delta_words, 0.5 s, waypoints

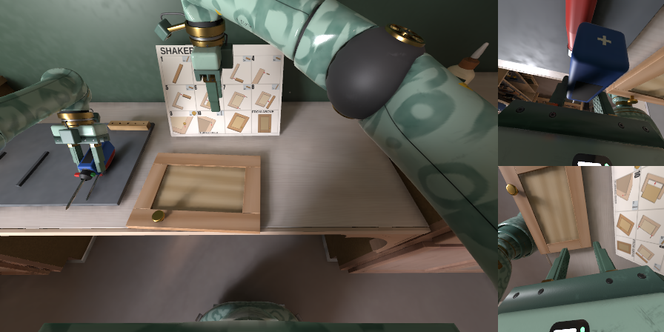R -77 256 392, 0 100 -1, -1 1 100, 45. L -449 427 318, 0 83 -56, 100 0 1, 42. Base. Head 0 53. Camera 1273, 0 80 60, 100 0 0

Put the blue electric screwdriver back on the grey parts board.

R up 1 near 1 tipaway 0 L left 1 tipaway 0 close 10 B533473499 E500500
